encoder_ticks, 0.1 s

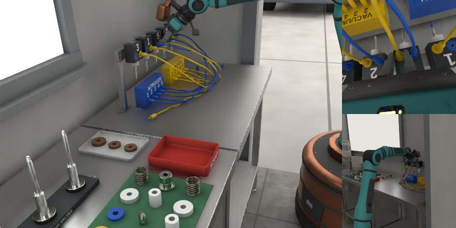R joints -29 15 82 -19 44 29, 865 385 1014, 66 11 -74, -16 99 0, 24. Camera 89 1572 1349, 49 -76 -44, -85 -52 -6
1720,2216,2981,1834,2547,2373,24

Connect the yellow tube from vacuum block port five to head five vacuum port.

1719,2212,2981,1834,2551,2373,24
